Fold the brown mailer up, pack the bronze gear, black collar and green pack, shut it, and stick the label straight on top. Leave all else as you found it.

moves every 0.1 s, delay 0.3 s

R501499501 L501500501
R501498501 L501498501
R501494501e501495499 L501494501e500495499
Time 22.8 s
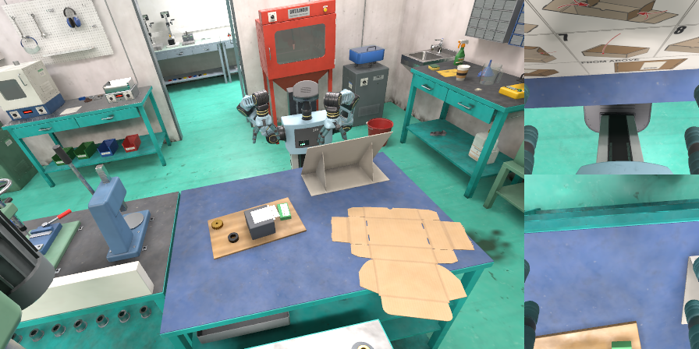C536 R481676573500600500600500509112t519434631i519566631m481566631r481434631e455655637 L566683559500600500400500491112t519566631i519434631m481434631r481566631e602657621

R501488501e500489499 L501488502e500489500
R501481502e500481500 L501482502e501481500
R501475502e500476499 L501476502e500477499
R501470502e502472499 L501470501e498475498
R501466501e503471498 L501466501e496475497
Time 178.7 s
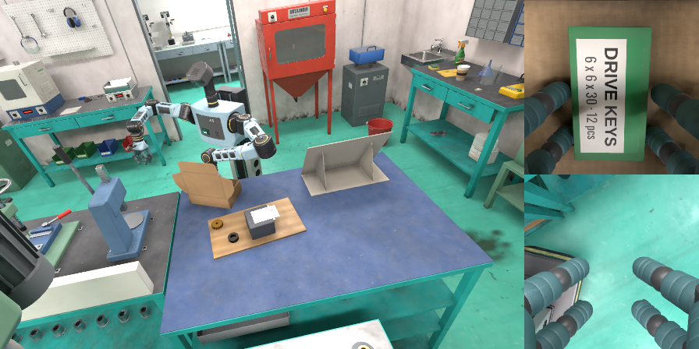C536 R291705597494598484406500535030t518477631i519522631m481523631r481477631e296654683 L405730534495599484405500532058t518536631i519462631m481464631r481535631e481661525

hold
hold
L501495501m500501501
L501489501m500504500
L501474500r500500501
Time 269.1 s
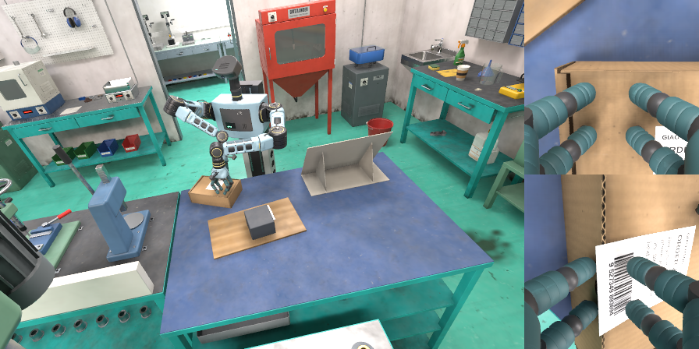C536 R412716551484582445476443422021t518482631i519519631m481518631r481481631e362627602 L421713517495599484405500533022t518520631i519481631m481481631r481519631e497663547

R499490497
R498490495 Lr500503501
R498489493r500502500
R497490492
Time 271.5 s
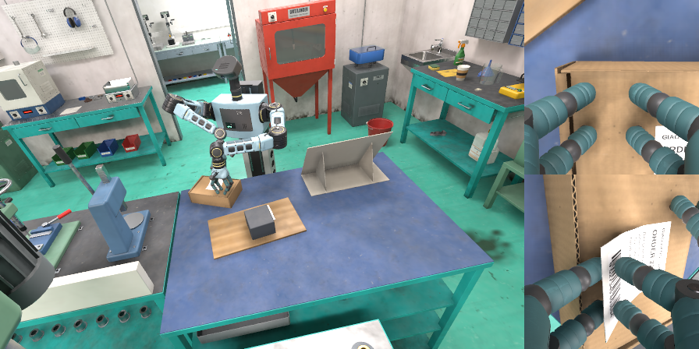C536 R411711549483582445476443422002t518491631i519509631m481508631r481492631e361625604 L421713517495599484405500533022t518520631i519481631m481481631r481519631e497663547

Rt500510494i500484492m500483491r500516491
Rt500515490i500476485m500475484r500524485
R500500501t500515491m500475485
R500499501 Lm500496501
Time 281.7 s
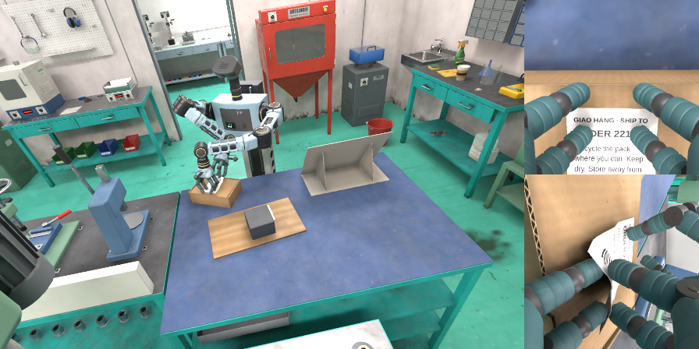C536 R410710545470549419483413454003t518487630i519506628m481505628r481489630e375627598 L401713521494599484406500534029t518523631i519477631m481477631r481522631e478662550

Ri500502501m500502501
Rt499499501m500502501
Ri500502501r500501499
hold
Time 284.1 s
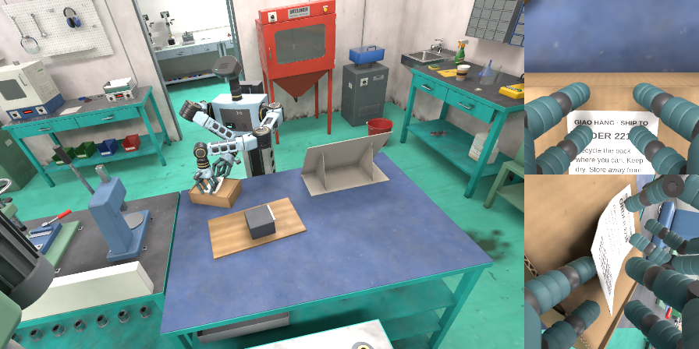C536 R411710547443550434468413462019t519483631i519517631m481517631r481483631e385633594 L401713520494599485406500533029t518523631i519477631m481478631r481522631e478662550

R501499503500505499500
R501500502500506500500 L500511501
R501500500500505500500 L500511500
R500500500
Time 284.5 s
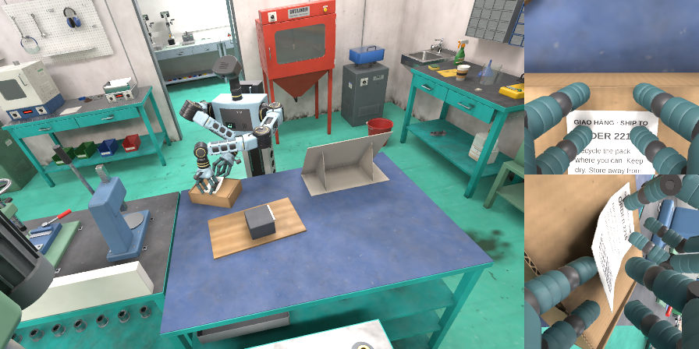C536 R411709547442550435467413462019t519483631i519517631m481517631r481483631e385633594 L401713520494598483406500533029t518523631i519477631m481477631r481522631e478662550

hold
hold
hold
Lr500501501
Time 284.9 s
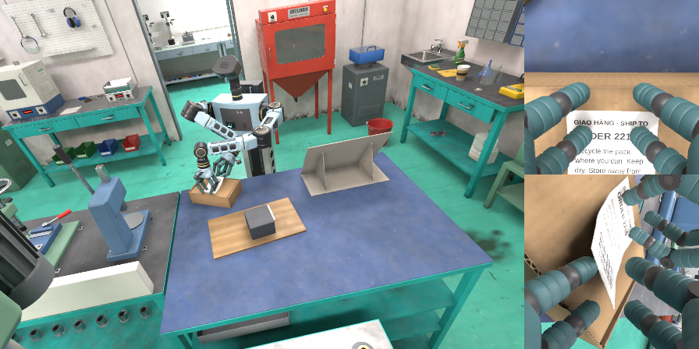C536 R411709548439550438465413464019t519483631i519517631m481517631r481483631e386634593 L401713520495598483406500533029t518523631i519477631m481477631r481522630e477662550

R499500498 L500511500499500501500
R498500497
hold
R499501499
hold
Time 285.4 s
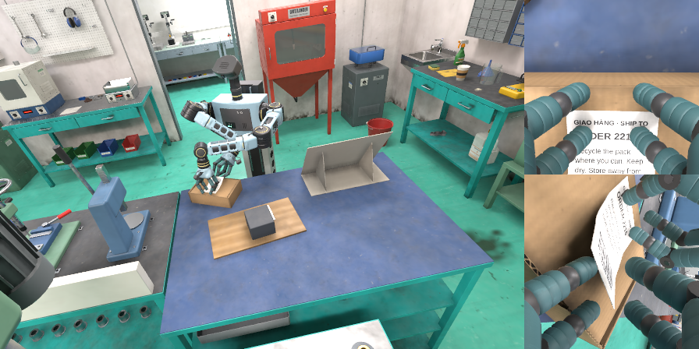C536 R411709547439550438465413464019t519483631i519517631m481517631r481483631e386634593 L401713520494598484406500533029t518523631i519477631m481477631r481522630e477662550

Lm500499502r500501501
Lr500501502
R500500501 L500510500
R500500504 L500509501
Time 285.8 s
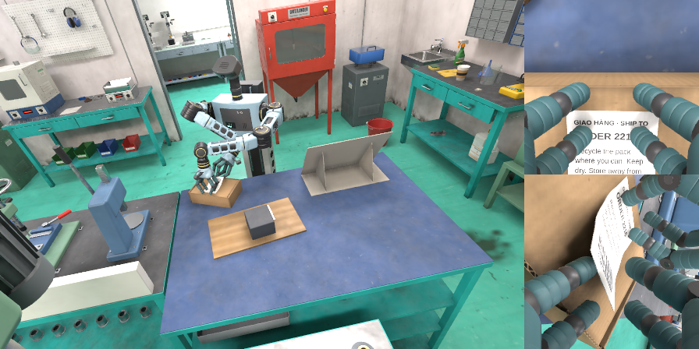C536 R411710547439550438465413464019t519483631i519517631m481517631r481483631e386634593 L401713520494598484406500533029t518523631i519477631m481477631r481522630e478662550

R501500508 Lm500499502
R503500513 Lm500499502
R500499521502500499500
R490496535509500497500 Lr500502501
R474492544516500495500
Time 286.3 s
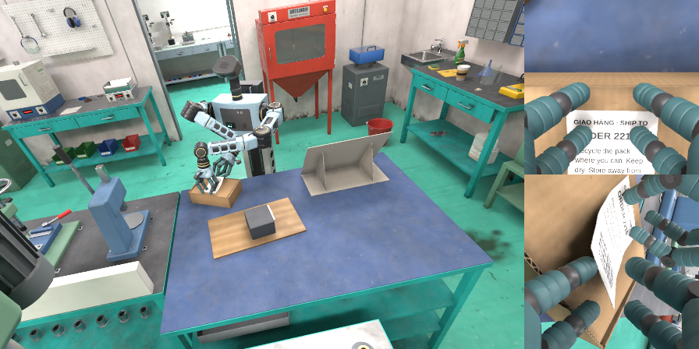C536 R411710548439550438465413464019t519483631i519517631m481517631r481483631e386634593 L401713520494598484406500533029t518523631i519477631m481477631r481522631e478662550

R458489544521500494500 Lr500502501
R450487538522501494500 L500509501
R453489528519501495500 L500507501
R463491520515501496500 L500506501
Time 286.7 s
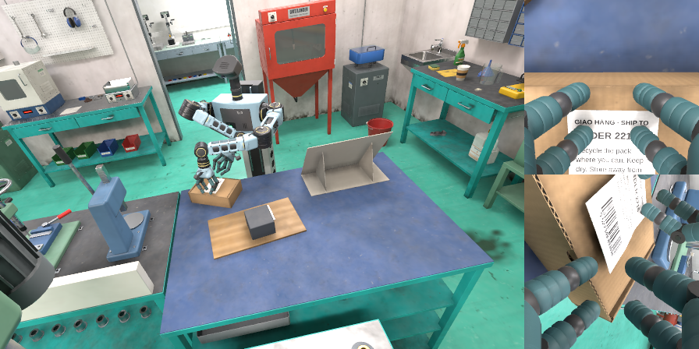C536 R409709558441556442463417458019t519483631i519517631m481517631r481483631e381631595 L401713520494598483406500533029t518523631i519477631m481478631r481523631e478662550

R479495511
Lm500498501
R498499502
hold
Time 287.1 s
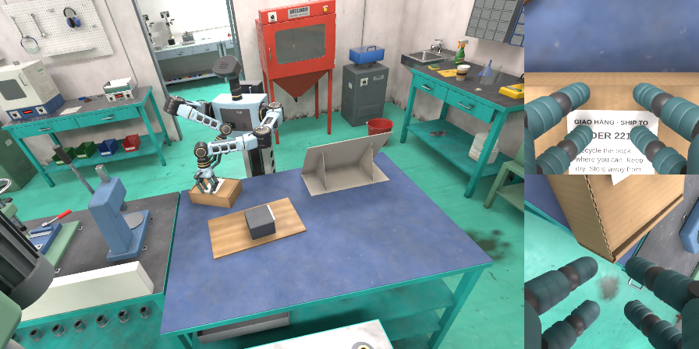C536 R395705570446572456457431441019t519483631i519517631m481517631r481483631e360626603 L401713520494598483406500533029t518523631i519477631m481478632r481522631e478662550

hold
hold
hold
Lr500503500
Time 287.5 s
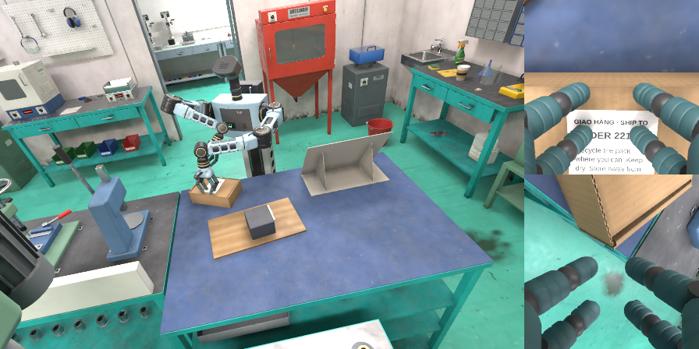C536 R392704571446574459456434439019t519483631i519517631m481517631r481483631e357626605 L401713520494598483406500533029t518523631i519477631m481478632r481522631e478662550

R501501501
hold
L500505501
R500500501 Lm500498501
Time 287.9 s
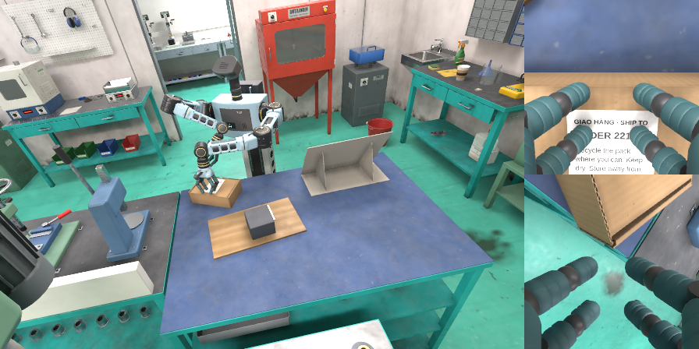C536 R392704571446574459456434439019t519483631i519517631m481517631r481483631e357626605 L401713520494598483406500533029t518523631i519477631m481477632r481522631e478662550

hold
hold
L500499502
L501494504
L504492514503500499500
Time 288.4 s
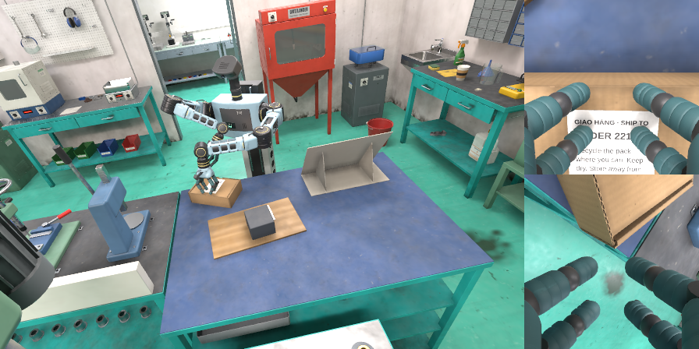C536 R392705571446574459456434439019t519483631i519517631m481517631r481483631e357626605 L401713520494598483406500533029t518523631i519477631m481478631r481523631e478662550

L509492526507500498500m500499499r500499500
L513496540511500497500m500501499
L514501546512500497500
L512507539
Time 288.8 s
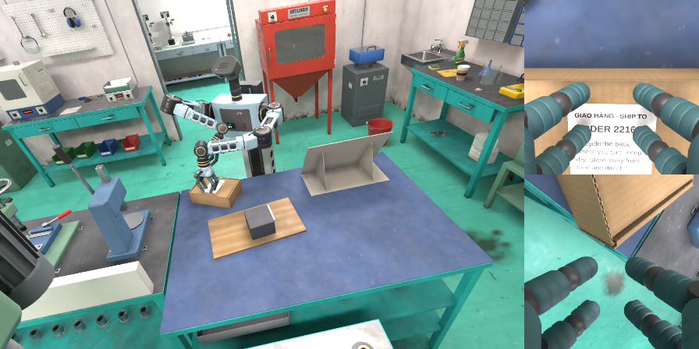C536 R392705571446574459456434439019t519483631i519517631m481517631r481483631e357626605 L402712522495599484406500533029t518523631i519477631m481476632r481525631e479661549

L509511528505500498500r500499500
L505512515
L502512508
L501510503
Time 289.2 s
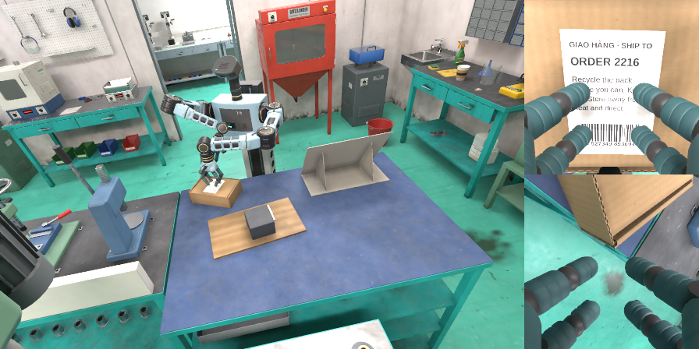C536 R392705571446574459456434439019t519483631i519517631m481517631r481483631e357626605 L406712536498600495406500533029t518523631i519477631m481477631r481523631e483662548

L501510502
Lm500501500
hold
Lt500498500i500503500m500503500r500497500
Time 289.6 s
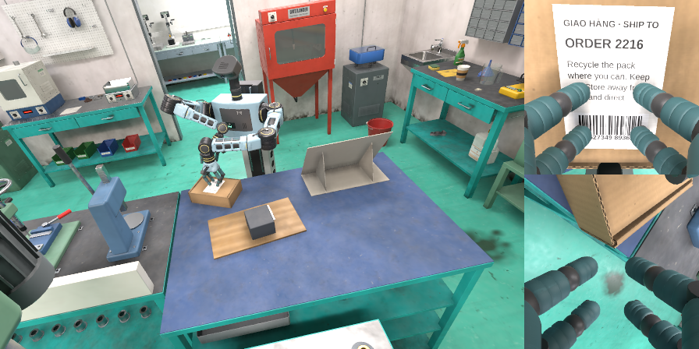C536 R392705571446574459456434439019t519483631i519517631m481517631r481483631e357625605 L407714538499600496406500533029t518523631i519477631m481477631r481523631e484664548

Lt500495499i500508498m500508498r500492498
Lt500494499i500510498m500510498r500490498
Li500508498m500509498r500491498
Lt500497500i500503500m500505500r500496500
Lt500499501i500499501m500500501r500501501
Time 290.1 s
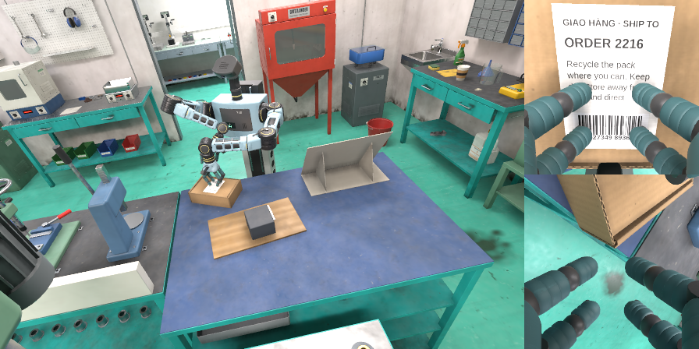C536 R392705571446574459456434439019t519483631i519517631m481517631r481483631e357626605 L407715538498600496406500533024t519521630i519480630m481478630r481521630e484664548

L503504500t500494499i500506499m500506499r500494499
L503497500t500486496i500516493m500516494r500483493
L504493499t500481493i500524488m500524489r500475488
L507490498t500483493i500521488m500522488r500478488
L508492499t500489496i500513493m500516492r500484492
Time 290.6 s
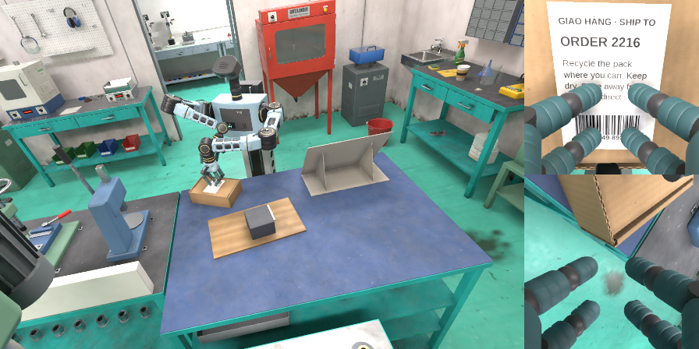C536 R392705571446574459456434439019t519483631i519517631m481517631r481483631e357626605 L407715539498600496406499533017t519519630i519486629m481485629r481515629e484664548

L507496500t500507504i500491506m500492505r500508505
L504499501t500502502i500498503m500500502r500500502
Lt500506503i500490505m500492504r500509504
Li500492503
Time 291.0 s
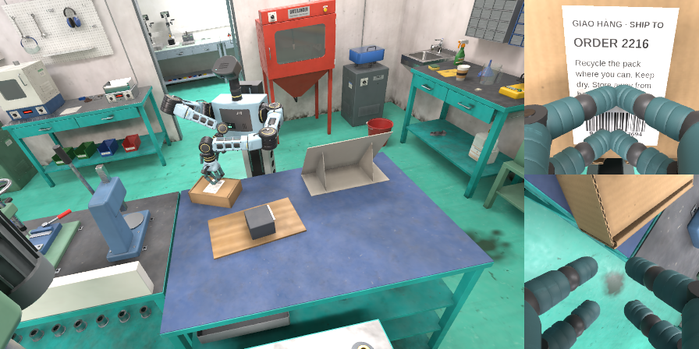C536 R392705571446574459456434439019t519483631i519517631m481517631r481483631e357626605 L409713538499600496406500533000t519508627i519497625m481494626r481505626e486663548

hold
L501499501
L502499500501500500500
L502501499
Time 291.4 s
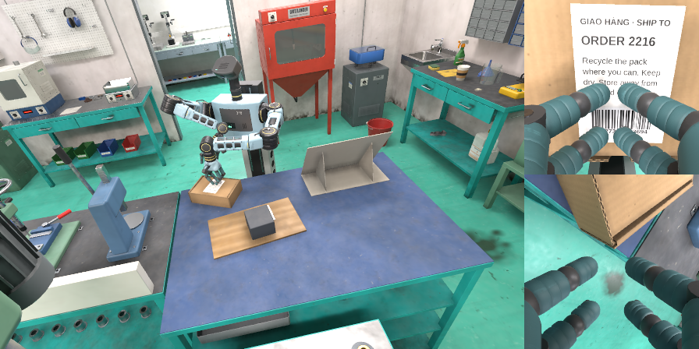C536 R392705571446574459456434439019t519483631i519517631m481517631r481483631e357626605 L410713537499600496406500533007t519513630i519489630m481488630r481511630e486663548

L501505499
L500507500
L500508501
L501508501
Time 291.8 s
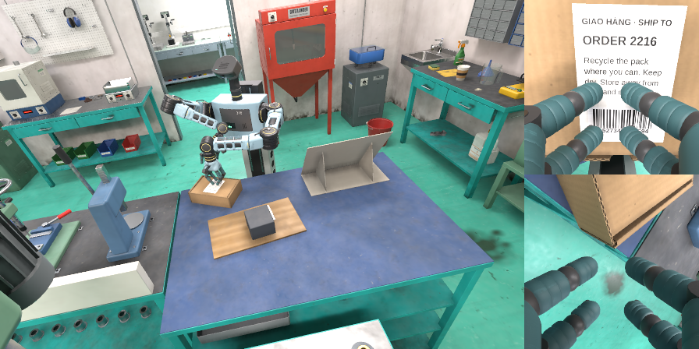C536 R392705571446574459456434439019t519483631i519517631m481517631r481483631e357626605 L410713537499600497406500533012t519514631i519486631m481486631r481514631e486663548

L501507501
L501508501
hold
Lt500501501i500499501
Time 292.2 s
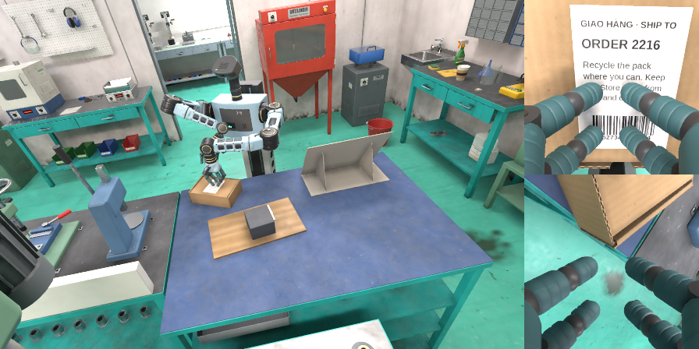C536 R392705571446574459456434439019t519483631i519517631m481517631r481483631e357626605 L410714537499600497406500533012t519514631i519486631m481486631r481514631e486664548

hold
Lm500499501r500501501
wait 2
L501501501
L499494500r500501501
L493490495i500498501m500499502
L485488488m500500501
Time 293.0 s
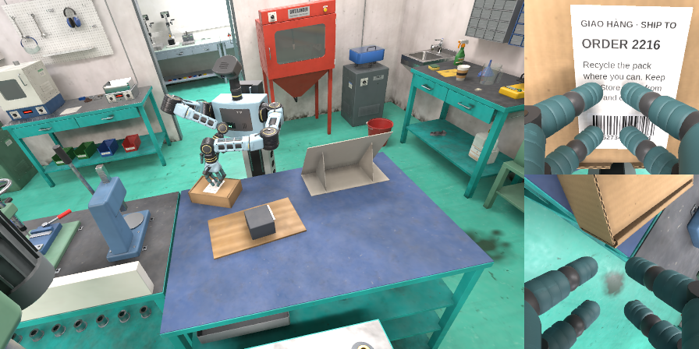C536 R392705571446574459456434439019t519483631i519517631m481517631r481483631e357626605 L410714537498600497406500533012t519514631i519486631m481486631r481514631e486664548

L480492483i500499500
L478498481i500501499m500501499
L484504486r500499499
L491508492m500500499
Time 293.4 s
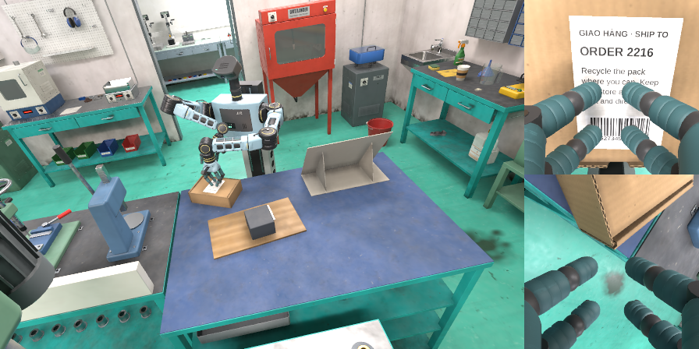C536 R392705571446574459456434439019t519483631i519517631m481517631r481483631e357626605 L408712535499600498406500533014t519515632i519485632m481485632r481515632e484663548

L498509498
L500509500
L501507501
L501508501
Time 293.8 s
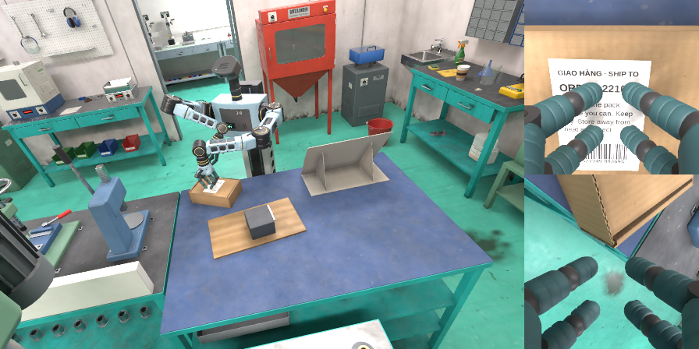C536 R392705571446574459456434439019t519483631i519517631m481517631r481483631e357626605 L402713530499600498406500533013t519515632i519486631m481486631r481514631e477662550

hold
L501508500
hold
Li500499501m500500501
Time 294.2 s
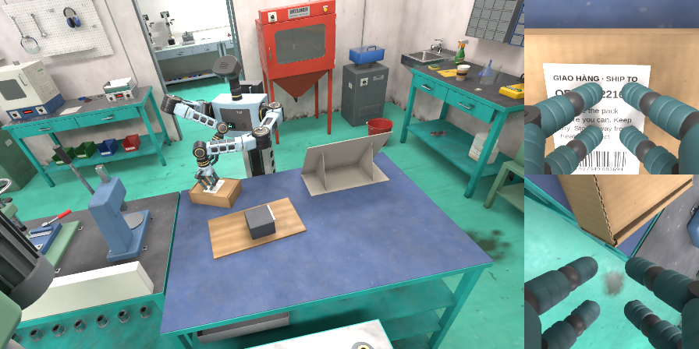C536 R392705571446574459456434439019t519483631i519517631m481517631r481483631e357626605 L401714530498600497406499533012t519514631i519486631m481485631r481514631e477663550

Lr500501501
hold
Lt499500500
hold
L501502501m500500501
L500492501
L503476501t500513500i500485501m500487501r500514501
L508457501t500514500i500485500m500485500r500514500
L522449500t501510500i500489500m500489500r500510500
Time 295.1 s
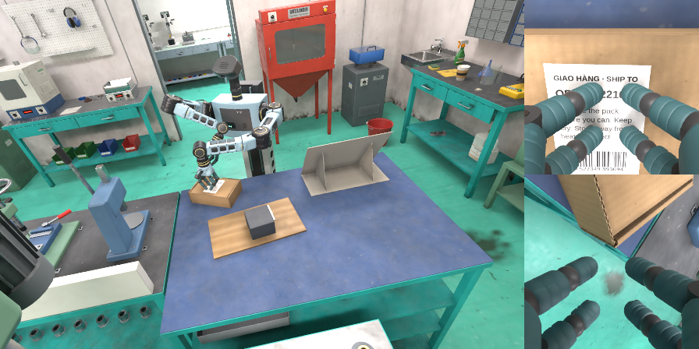C536 R392705571446574459456434439019t519483631i519517631m481517631r481483631e357626605 L402714530499600497406500533012t518514631i519486631m481486631r481514631e476663550

L538455498i500497499m500496499
L552464496
L559470494
L561472494
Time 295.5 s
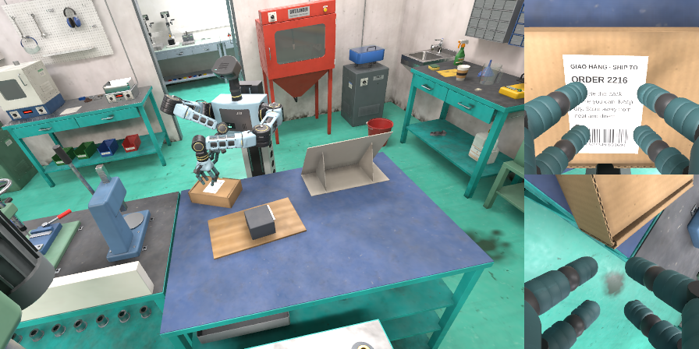C536 R392705571446574459456434439019t519483631i519517631m481517631r481483631e357626605 L404704530499600497406500533037t518526631i519474632m481474632r481526632e479658550

L561472495e551485503
L556474496e546484506
L546478497
L532485498
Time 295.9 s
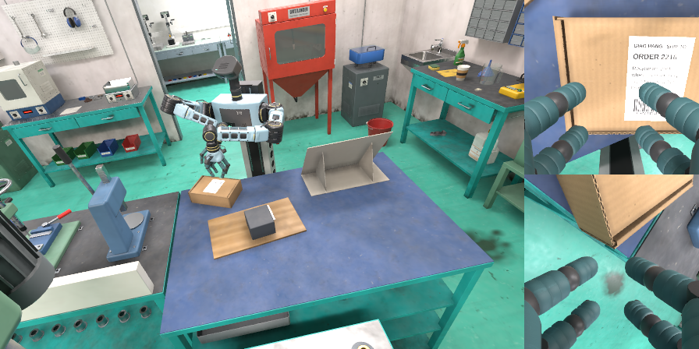C536 R392705571446574459456434439019t519483631i519517631m481517631r481483631e357626605 L421692527498600497406499533036t519527631i519474631m481474631r481527632e495654547

L517492499
L507496500
hold
hold
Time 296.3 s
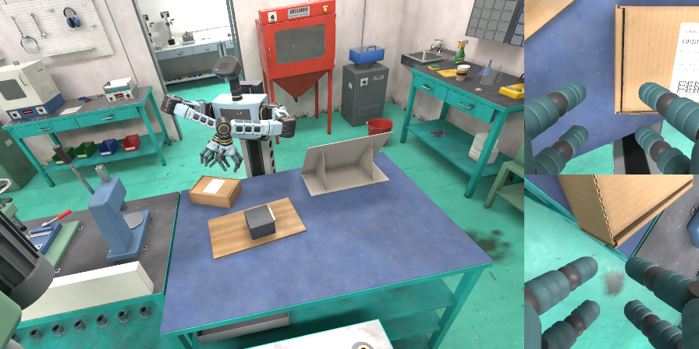C536 R393705571446574459456434439019t519483631i519517631m481517631r481483631e357626605 L438685525498600497406499533036t519527631i519474631m481474631r481527632e509650549

hold
hold
hold
hold
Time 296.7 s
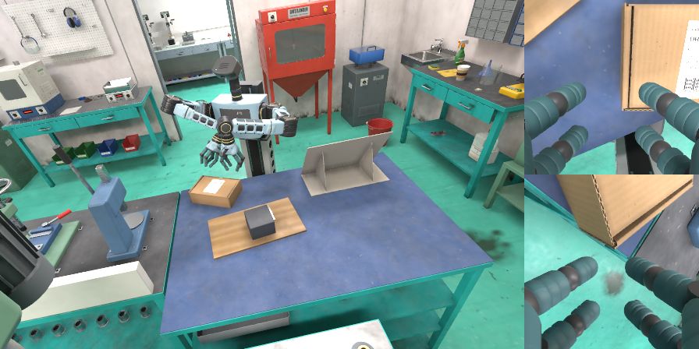C536 R392705571446574459456434439019t519483631i519517631m481517631r481483631e357626605 L439684525499600497406500533036t519527631i519474631m481474631r481527632e510650549

hold
hold
hold
hold
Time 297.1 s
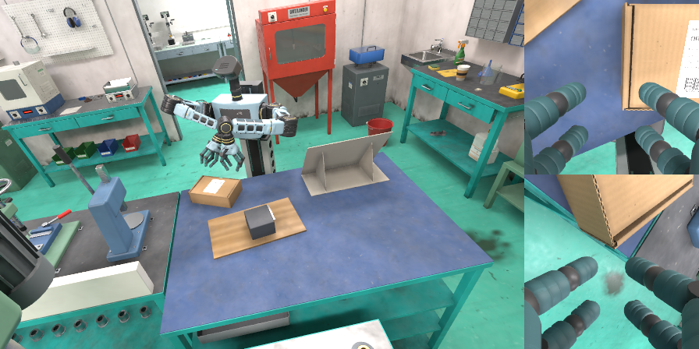C536 R392705571446574459456434439019t519483631i519517631m481517631r481483631e357626605 L440684525499600497406500533036t519527631i519474631m481474631r481527632e510650549

hold
hold
hold
hold
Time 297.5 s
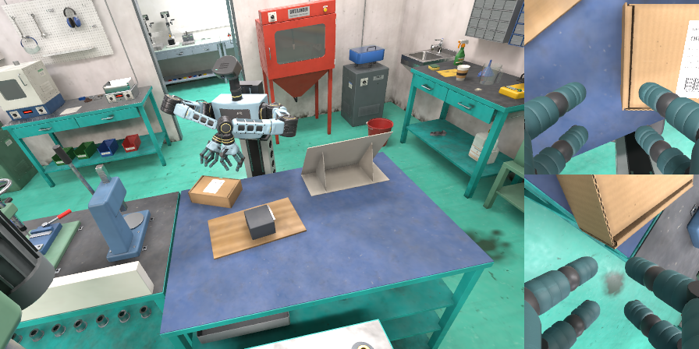C536 R392705571446574459456434439019t519483631i519517631m481517631r481483631e357626605 L439684525499600497406500533036t519527631i519474631m481474631r481527632e510650549

done
